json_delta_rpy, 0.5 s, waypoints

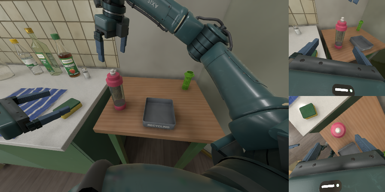R 533 -67 339, 23 18 -96, 63 -78 0, 110. L 437 160 237, 60 -76 -25, -80 -59 -13, 110. Base. Head -22 41. Camera 107 -31 465, 70 -28 -65, -37 -93 0

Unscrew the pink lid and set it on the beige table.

{"right": {"position": {"x": 32.6, "y": 14.6, "z": -57.6}, "rotation": {"roll": -10.6, "pitch": 12.9, "yaw": -30.6}}, "left": {"position": {"x": 74.6, "y": -144.2, "z": -117.2}, "rotation": {"roll": -10.4, "pitch": 2.0, "yaw": 0.4}}, "base": {"forward": -0.1, "left": -0.2, "turn_left": 0.0}}
